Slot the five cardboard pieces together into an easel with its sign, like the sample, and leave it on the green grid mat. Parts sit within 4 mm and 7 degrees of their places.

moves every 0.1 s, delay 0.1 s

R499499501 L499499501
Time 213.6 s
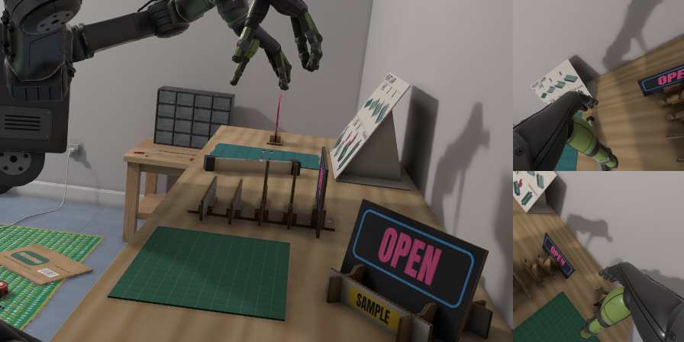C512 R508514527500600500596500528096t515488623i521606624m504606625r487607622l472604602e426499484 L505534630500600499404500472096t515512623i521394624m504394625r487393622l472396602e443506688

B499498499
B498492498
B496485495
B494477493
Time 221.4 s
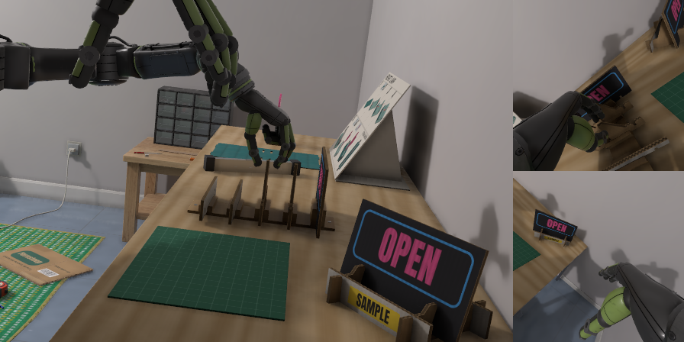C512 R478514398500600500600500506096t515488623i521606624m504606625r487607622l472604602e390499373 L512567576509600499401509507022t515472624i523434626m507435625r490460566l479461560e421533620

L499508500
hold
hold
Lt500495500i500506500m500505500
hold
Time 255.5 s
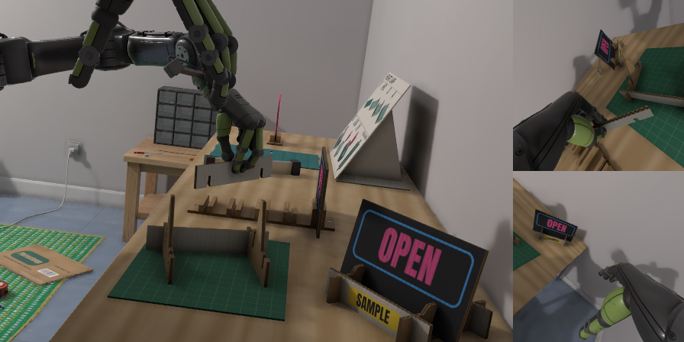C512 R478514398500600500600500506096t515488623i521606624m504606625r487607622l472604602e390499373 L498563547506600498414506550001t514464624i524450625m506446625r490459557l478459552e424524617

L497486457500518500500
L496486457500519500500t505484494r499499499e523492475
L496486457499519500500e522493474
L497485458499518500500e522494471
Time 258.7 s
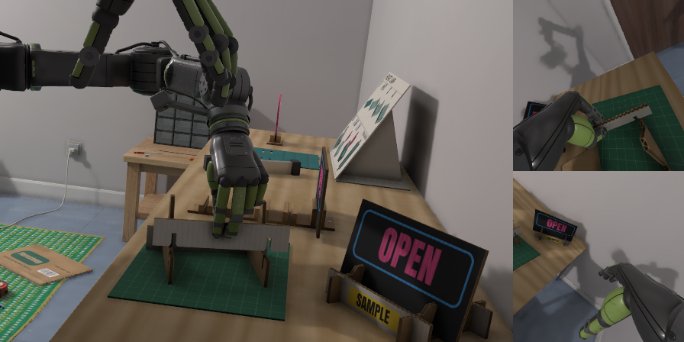C512 R478514397500600500600500506096t515488623i521606624m504606625r487607622l472604602e390499373 L495574487501600499467501594001t515464624i523450626m506446625r490457556l478458551e453529578

L499499500501497500500
hold
L499498501500499500500
hold
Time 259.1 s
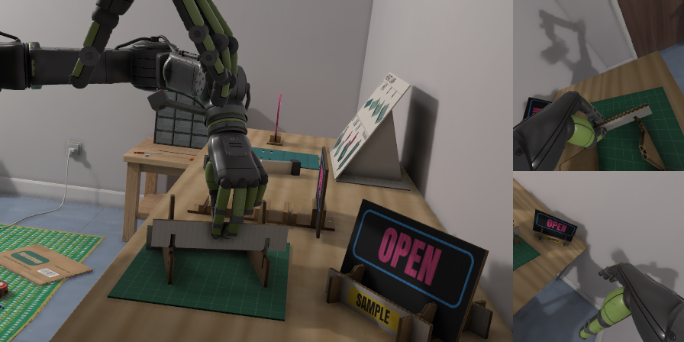C512 R478514397500600500600500506096t515488623i521606624m504606625r487607622l472604602e390499373 L495574486500600500463500593001t515464624i523450626m506446625r490457556l478458551e453527577

hold
hold
L499501501499502499500
L499504502498503499500
L499510502498503500500
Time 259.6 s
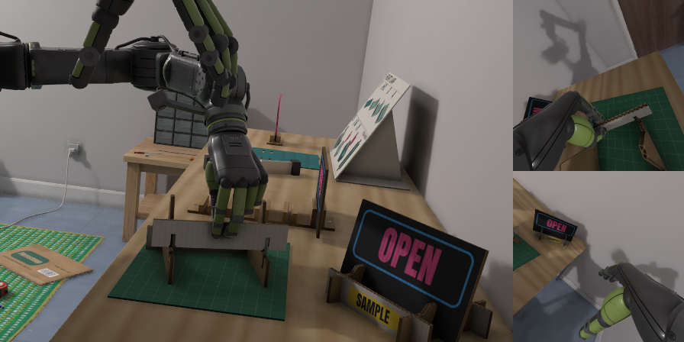C512 R478514397500600500600500506096t515488623i521606624m504606625r487607622l472604602e390499373 L495574487501600500463500593001t515464624i523450626m506446625r490457556l478458551e453527577

L499516501
L499518500499500500500
L499516500
L499514501
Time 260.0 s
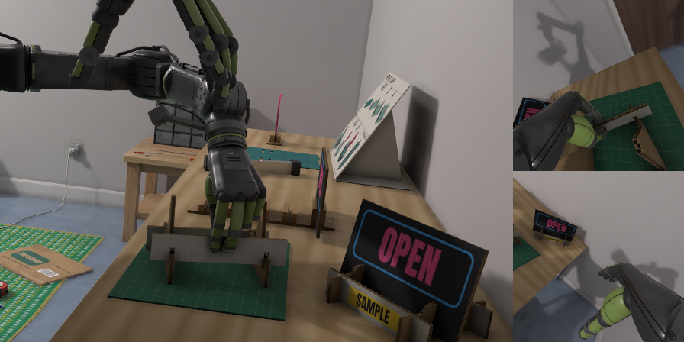C512 R478514397500600500600500506096t515488623i521606624m504606625r487607622l472604602e390499373 L495580487501600498465502594001t515464624i523450626m506446625r490457556l478458551e453532578

L499512501500499500500
L499509501i500504498
L499506501
hold
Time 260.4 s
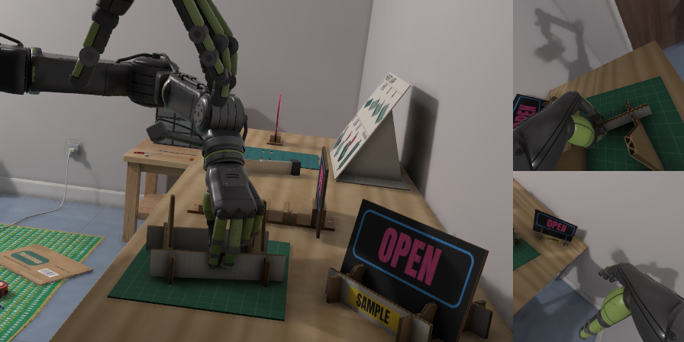C512 R478514397500600500600500506096t515488623i521606624m504606625r487607622l472604602e390499373 L495586487501600498464503593001t515464624i524450626m506446625r490457556l478458551e453535578

L499501501
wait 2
Lt503491498i499501500m500503499
Lt499500500i500499500m500501500
Lt500502500i500498501m500498500
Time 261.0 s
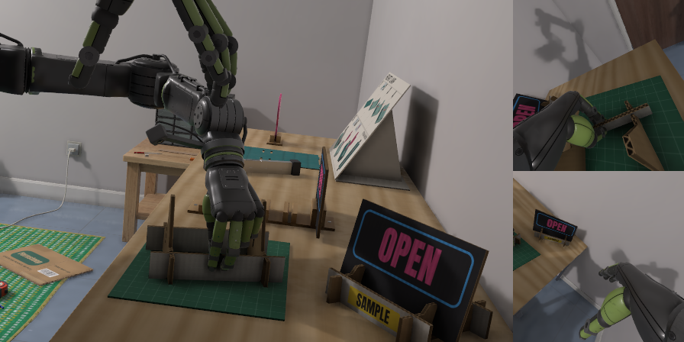C512 R478514397500600500600500506096t515488623i521606624m504606625r487607622l472604602e390499373 L495586487501600498464503593001t515464624i524450626m506446625r490457556l478458551e453536578

Lt500504500i500496501m500496500
Lt501509500i500486501m500488500r500501502l500501501
Lt501511500i500480500r500500504l500501504
Lt500505499i499485499r500501504l500501503
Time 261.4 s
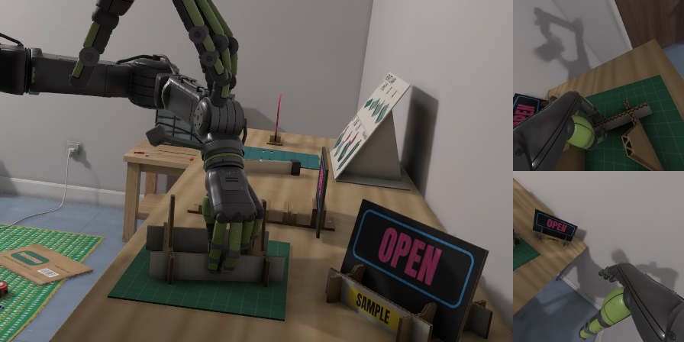C512 R478514397500600500600500506096t515488623i521606624m504606625r487607622l472604602e390499373 L495587487501600498464502593011t515469625i524445627m507441625r490457556l478459551e453536578

Lt500500499i500494499l501501505
Lt500498500i500501499r500503504
Lr500502504l501501504
L499492501r500501505
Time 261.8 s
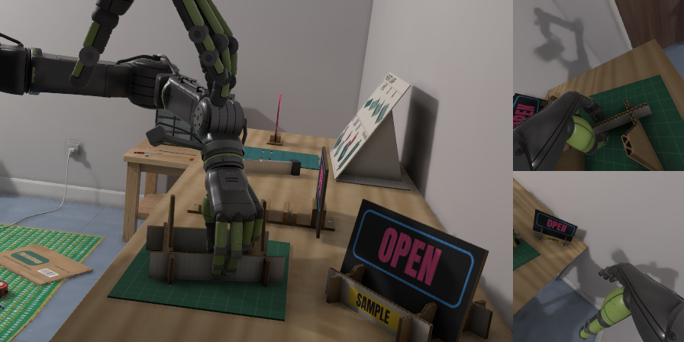C512 R478514397500600500600500506096t515488623i521606624m504606625r487607622l472604602e390499373 L495587487501600498464502593026t515474624i524432626m507434625r490459561l478460557e453536578

L499479501t500499500r500500502
L500465503500499500500m500499500r500500502e499479502
L502455506500498499500
L507453514500495499500
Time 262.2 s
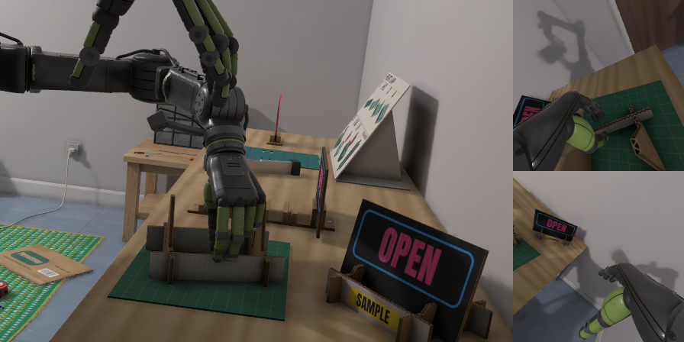C512 R478514397500600500600500506096t515488623i521606624m504606625r487607622l472604602e390499373 L495579487501600498464502593025t515474624i524433625m507434625r490460565l479461559e453531579

L512459525500491500500
L518467535500487500500
L521476542499485499500e489486522
L522483545499484499500e487489524
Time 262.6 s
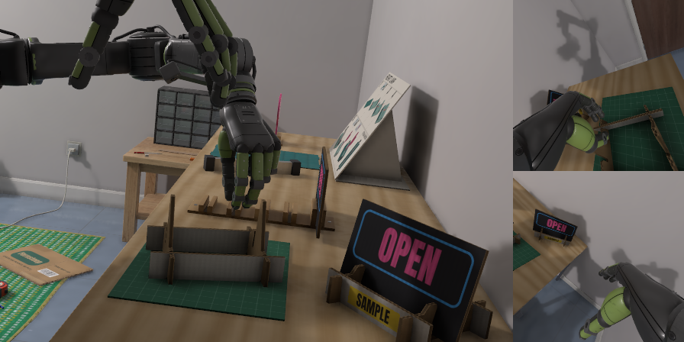C512 R478514397500600500600500506096t515488623i521606624m504606625r487607622l472604602e390498373 L500562497502600498452503588025t515473624i524433625m507433625r490460566l479461559e450523584

L523489546500484499500
L524491546500483499500
L524493546500483499500
L523493547499483499500
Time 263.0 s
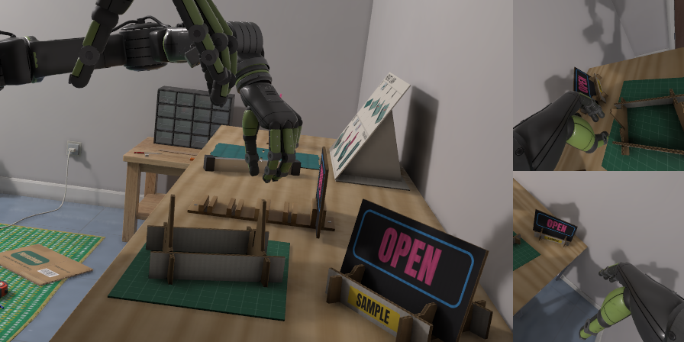C512 R478514397500600500600500506096t515488623i521606624m504606625r487607622l472604602e390499373 L510557516504600498433504574025t515473624i524433625m507433625r490460566l479461559e444520594

L523493547499483499500e490496515
L523492547500483499500e491495512
L524492547500483499500e493497509
L524494546500483499500e493496507
